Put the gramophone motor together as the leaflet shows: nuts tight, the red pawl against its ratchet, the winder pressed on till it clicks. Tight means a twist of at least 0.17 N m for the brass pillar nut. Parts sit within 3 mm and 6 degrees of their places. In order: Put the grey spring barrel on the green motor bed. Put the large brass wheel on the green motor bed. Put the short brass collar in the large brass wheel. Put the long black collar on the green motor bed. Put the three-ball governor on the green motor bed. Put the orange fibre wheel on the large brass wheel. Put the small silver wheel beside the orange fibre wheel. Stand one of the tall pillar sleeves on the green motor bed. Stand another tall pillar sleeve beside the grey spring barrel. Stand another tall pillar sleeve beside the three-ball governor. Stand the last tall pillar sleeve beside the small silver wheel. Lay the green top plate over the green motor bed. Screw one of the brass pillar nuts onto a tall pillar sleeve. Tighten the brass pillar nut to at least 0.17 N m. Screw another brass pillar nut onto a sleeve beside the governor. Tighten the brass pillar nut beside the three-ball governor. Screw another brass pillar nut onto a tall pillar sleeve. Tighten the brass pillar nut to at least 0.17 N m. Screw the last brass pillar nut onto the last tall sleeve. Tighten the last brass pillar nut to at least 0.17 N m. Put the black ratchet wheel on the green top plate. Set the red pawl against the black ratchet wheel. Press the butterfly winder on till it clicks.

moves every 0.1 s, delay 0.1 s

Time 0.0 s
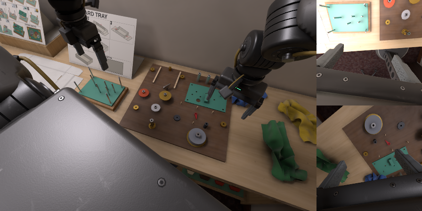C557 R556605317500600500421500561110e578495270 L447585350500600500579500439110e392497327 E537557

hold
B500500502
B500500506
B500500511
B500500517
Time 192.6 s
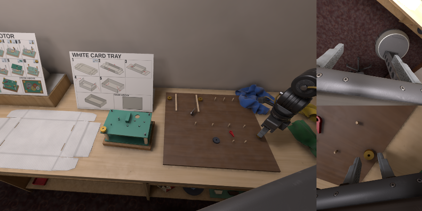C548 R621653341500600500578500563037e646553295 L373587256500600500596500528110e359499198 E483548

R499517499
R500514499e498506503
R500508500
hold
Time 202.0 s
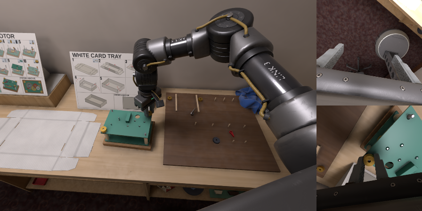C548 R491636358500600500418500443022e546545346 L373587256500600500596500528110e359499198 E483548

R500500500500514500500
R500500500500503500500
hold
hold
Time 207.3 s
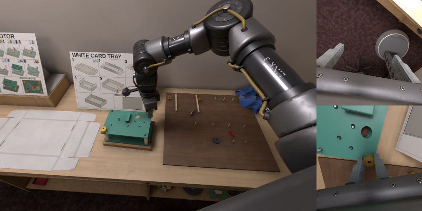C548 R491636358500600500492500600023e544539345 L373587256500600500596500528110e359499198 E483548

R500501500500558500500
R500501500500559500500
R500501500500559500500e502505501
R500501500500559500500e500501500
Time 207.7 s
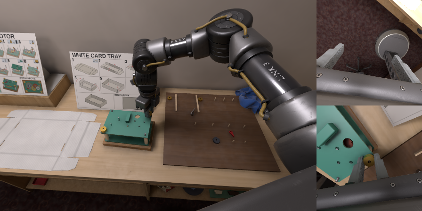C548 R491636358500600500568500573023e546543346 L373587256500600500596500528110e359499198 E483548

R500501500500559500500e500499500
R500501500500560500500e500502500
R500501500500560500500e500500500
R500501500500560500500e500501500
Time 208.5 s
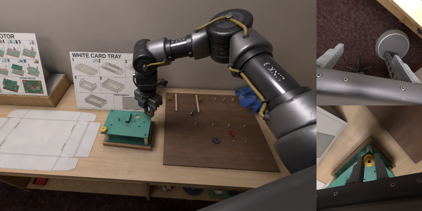C548 R491636358500600500565500424023e546543346 L373587256500600500596500528110e359499198 E483548

R500501500500559500500e500499500
R500501500500559500500e500500500
R500501500500559500500e500500500
R500501500500560500500e500501500
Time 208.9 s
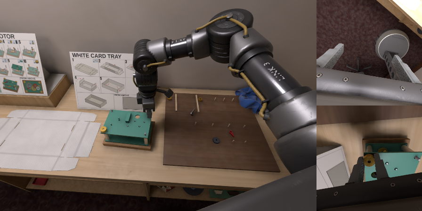C548 R491636358500600500487500401023e546543346 L373587256500600500596500528110e359499198 E483548

R500501500499559500500e500500500
R500501500499559500500e500501500
R500501500500555500500
R500501500500536500500
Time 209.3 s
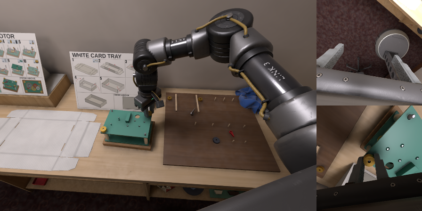C548 R491636358500600500419500441023e546544346 L373587256500600500596500528110e359499198 E483548

hold
hold
hold
R500501500500500500510
R500501500500500500509
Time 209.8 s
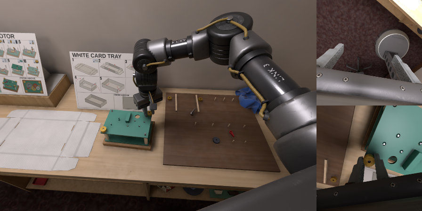C548 R491636358500600500412500452023e546545346 L373587256500600500596500528110e359499198 E483548

hold
hold
hold
hold
R500499500500487500500
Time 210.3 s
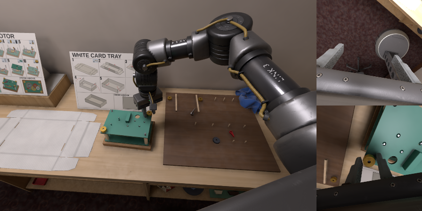C548 R491636358500600500412500452032e546545346 L373587256500600500596500528110e359499198 E483548

R500499500500465500500e498491499
R501500500500448500500
R500500500500442500500e493485497
R500500499500441500500
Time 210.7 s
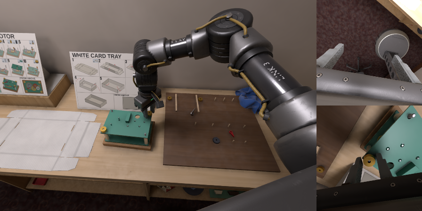C548 R491637358500600500447500415032e545541346 L373587256500600500596500528110e359499198 E483548

R500499500500441500500
R500499500500441500500
R500500501500440500500e492485496
R500500500500440500500
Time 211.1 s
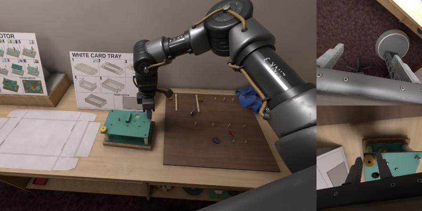C548 R491636358500600500528500404032e542535344 L373587256500600500596500528110e359499198 E483548

R500499500501441500500e495491497
R500500499500442500500
R501500500500441500500e501500500
R501500501500441500500
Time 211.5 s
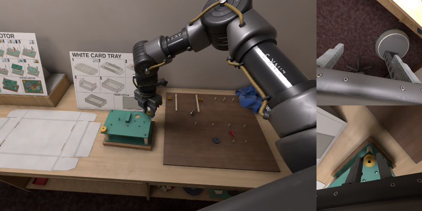C548 R491636358500600500590500457032e541532343 L373587256500600500596500528110e359499198 E483548

R500500501500440500500e502502501
R500500500500441500500
R500500499500441500500e503501501
R500500500500441501500e502502501
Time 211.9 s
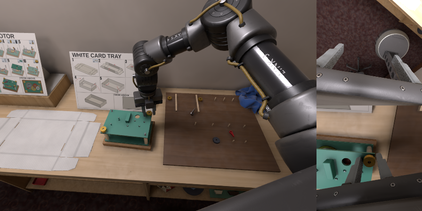C548 R491636358500600500592500539032e541532343 L373587256500600500596500528110e359499198 E483548

R500500500500441501500
R501500500500440500500e501500500
R500499500500441500500
R500500500500440500500e501503501
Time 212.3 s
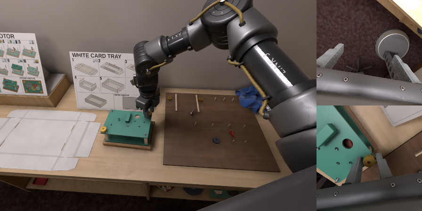C548 R491636358500600500533500594032e541532343 L373587256500600500596500528110e359499198 E483548

R500499500500440500500e502502501
R500500500500440500500
R500500500500441500500e500500500
R500500500500441500500
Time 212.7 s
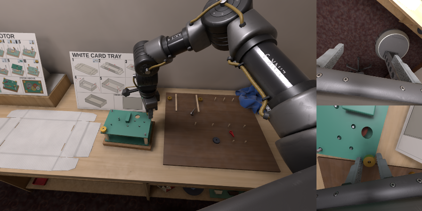C548 R491636358500600500451500587032e541532343 L373587256500600500596500528110e359499198 E483548

R501500500500441500500
R501500500500453500500
R500500499500475500500
hold
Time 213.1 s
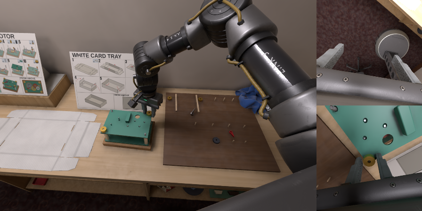C548 R491636358500600500406500534032e539530342 L373587256500600500596500528110e359499198 E483548

hold
hold
R500500500500501500486
hold
R500500500500500500500
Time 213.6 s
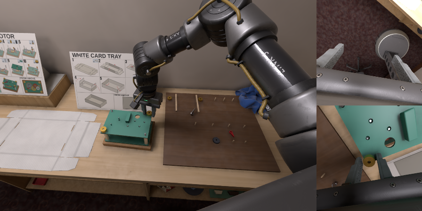C548 R491637358500600500405500532032e539530342 L373587256500600500596500528110e359499198 E483548

hold
hold
hold
R500500500500512500495
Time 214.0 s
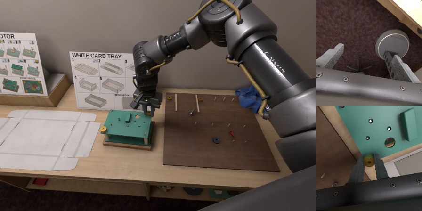C548 R491637358500600500405500532023e539530342 L373587256500600500596500528110e359499198 E483548

R500500500500535500500
R500500500500552500500
R500500500500558500500
R500500500500559500500
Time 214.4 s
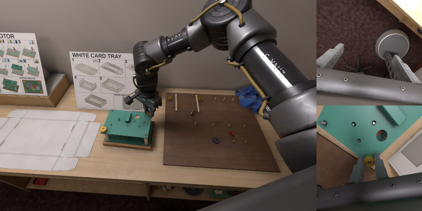C548 R491637357500600500442500581023e542534344 L373587256500600500596500528110e359499198 E483548

R500500500500559500500
R500500500500559500500
R500500500500559500500
R500500500500559500500
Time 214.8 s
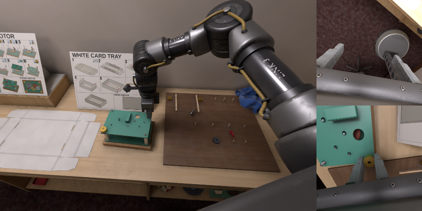C548 R491637358500600500521500598023e544540345 L373587256500600500596500528110e359499198 E483548

R500500500500559500500
R500500500500559500500e503504501
R500500500500559500500
R500500500500559500500e500501500
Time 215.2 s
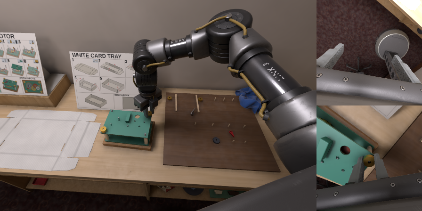C548 R491636358500600500587500550023e546544346 L373587256500600500596500528110e359499198 E483548

R500500500500559500500e500500500
R500500500500559500500e500499500
R500500500500559500500e500500500
R500500500500559500500e500501500
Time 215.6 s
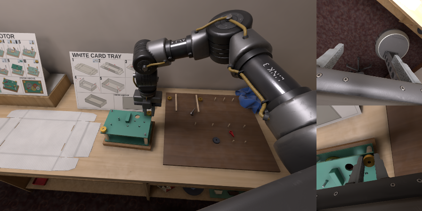C548 R491637358500600500595500469023e546544346 L373587256500600500596500528110e359499198 E483548

R500500500500560500500e500499500
R500500500500559500500e500499500
R500500500500559500500e500500500
R500500500500559500500e500500500
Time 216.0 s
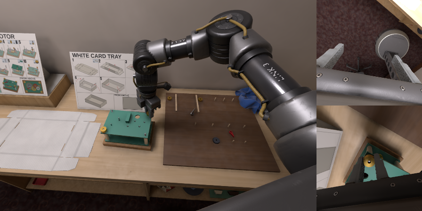C548 R491637358500600500540500408023e546544346 L373587256500600500596500528110e359499198 E483548

R500500500500559500500e500500500
R500500500499560500500e500499500
R500500500499559500500e500500500
R500500500500559500500e500500500
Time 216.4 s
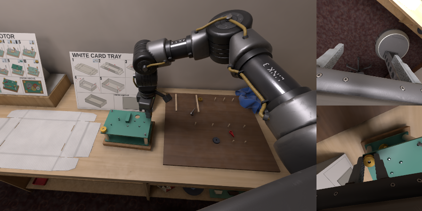C548 R491637358500600500459500409023e546544346 L373587256500600500596500528110e359499198 E483548

R500500500500559500500e500501500
R500500500500547500500
R500500500500525500500
hold
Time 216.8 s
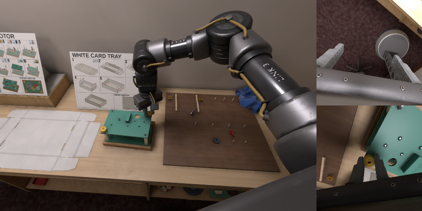C548 R491637358500600500413500451023e546545346 L373587256500600500596500528110e359499198 E483548

hold
hold
R500500500499500500510
hold
R500500500500500500500
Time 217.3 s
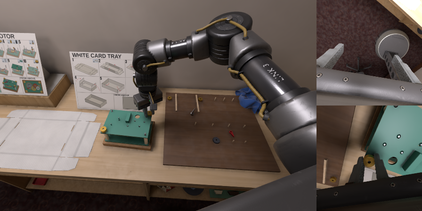C548 R491637358500600499413500451030e546545346 L373587256500600500596500528110e359499198 E483548

hold
R501500500500487500500
R501500500500465500500e495489498
R500500500500448500500
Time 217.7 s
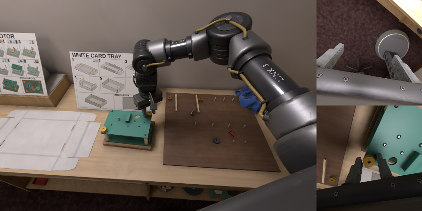C548 R491637358500600499419500441033e545543346 L373587256500600500596500528110e359499198 E483548

R500499500500442500500
R500499500500441500500
R500499500500441500500e492484496
R500500500500441500500
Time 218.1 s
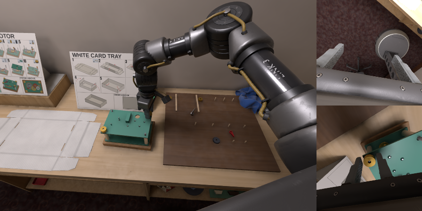C548 R491637358500600500487500401033e543538345 L373587256500600500596500528110e359499198 E483548

R500499500500440500500
R500500500500440500500
R500500500500441500500e498493498
R500499500500442500500e501498500
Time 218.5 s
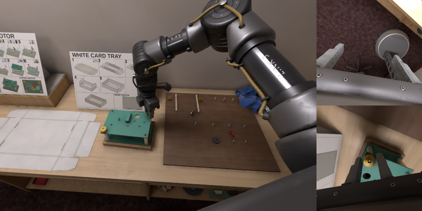C548 R491637358501600500566499425033e541533344 L373587256500600500596500528110e359499198 E483548

R500500500500441500500
R501500500500441500500e502502501
R500500500500441501500
R500500500500441501500e501499500
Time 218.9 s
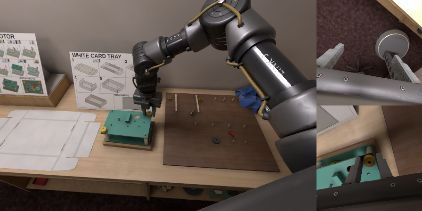C548 R491637358500600500600500498033e541533344 L373587256500600500596500528110e359499198 E483548

R500499500500441500500e499497499
R500500500500440500500e502503501
R500500500500441500500e502502501
R500500500500441500500e501499500
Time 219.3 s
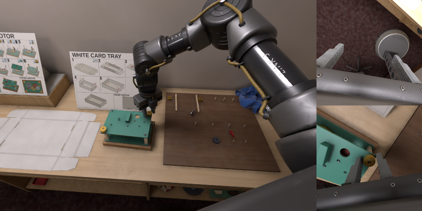C548 R491636358500600500568500573033e541533344 L373587256500600500596500528110e359499198 E483548

R500500500500440500500e501500500
R500500500500441500500
R501499500500441500500e500499500
R501499500500441500500e500499500
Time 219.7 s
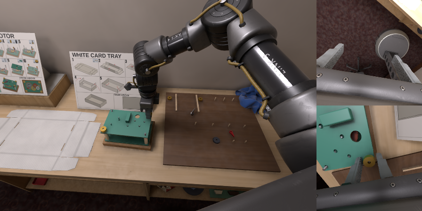C548 R491636358500600500491500600033e541532343 L373587256500600500596500528110e359499198 E483548

R500500500500441500500e502502501
R500500500500442500500
R500500500500441500500
R500500500500453500500
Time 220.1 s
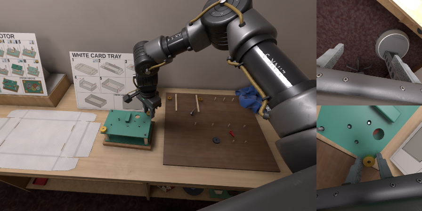C548 R491636358500600500420500560033e540531343 L373587256500600500596500528110e359499198 E483548

R500499499499476500500
R501499499499493500500
hold
hold
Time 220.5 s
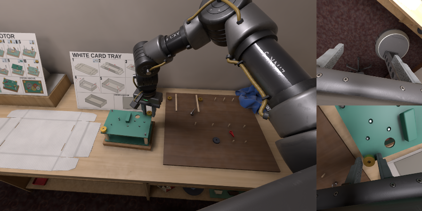C548 R491636358500600499405500531033e539530342 L373587256500600500596500528110e359499198 E483548

R500500500500500500485
hold
hold
hold
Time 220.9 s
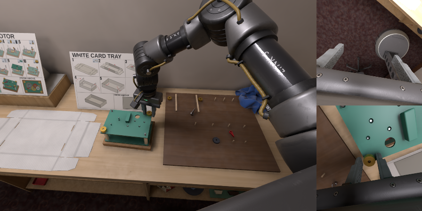C548 R491636358500600499405500531024e539530342 L373587256500600500596500528110e359499198 E483548

R500500500500504500500
R500500500500524500500
R500500500500545500494
R500500500500557500500
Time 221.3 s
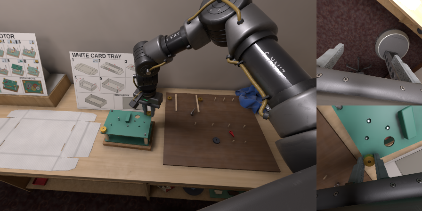C548 R491636358500600499414500551023e541532343 L373587256500600500596500528110e359499198 E483548

R500500500500559500500
R500500500500559500500
R500500500500559500500
R500500500500559500500
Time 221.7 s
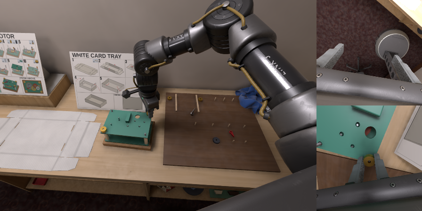C548 R491636358500600500480500598023e544538345 L373587256500600500596500528110e359499198 E483548

R500501500500559500500
R500501500500559500500
R500501500500560500500e501511501
R500501500500560500500e499503500
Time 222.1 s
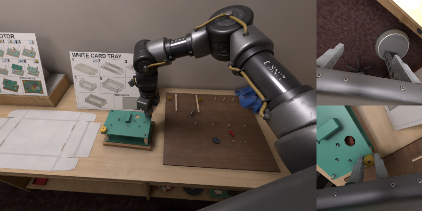C548 R491636358500600500559500581023e546543346 L373587256500600500596500528110e359499198 E483548

R500501500500559500500
R500501500499559500500e499501500
R500501500499559500500e500499500
R500501500500559500500e497497499
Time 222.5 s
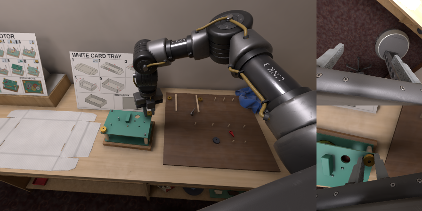C548 R491637358500600500600500510023e546543346 L373587256500600500596500528110e359499198 E483548

R500501500500559499500
R500501500500560499500e499501500
R500501500500559500500e500499500
R500501500500559500500e500498500
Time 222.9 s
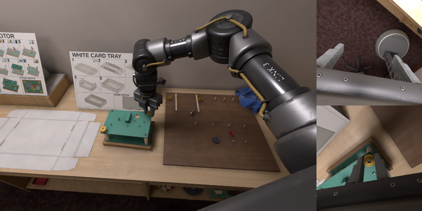C548 R491636358500600500574500433023e545543346 L373587256500600500596500528110e359499198 E483548

R500501500500559500500e500501500
R500501500500559500500e500500500
R500501500500559500500e500501500
R500501500500559500500e500499500
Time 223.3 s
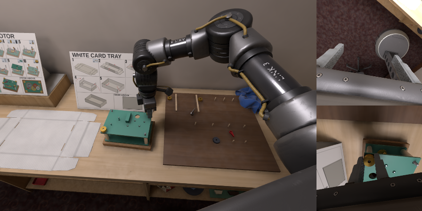C548 R491636358500600500500500400023e545543346 L373587256500600500596500528110e359499198 E483548

R500501500500560500500e500501500
R500501500499559500500
R500501500499555500500e502508501
R500501500500536500500
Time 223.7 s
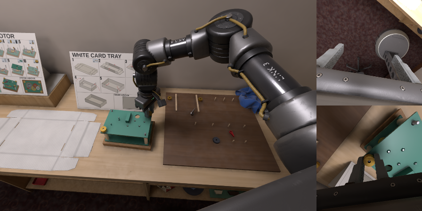C548 R491636358500600499425500434023e546545346 L373587256500600500596500528110e359499198 E483548

R500501500500514500500
hold
hold
R500501500500500500510
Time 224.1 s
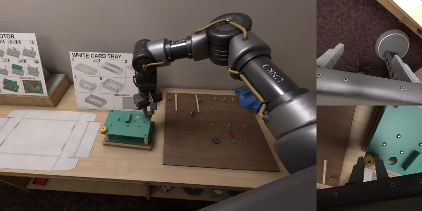C548 R491637358500600500412500452023e546545346 L373587256500600500596500528110e359499198 E483548

R500501500500500500509
hold
hold
hold
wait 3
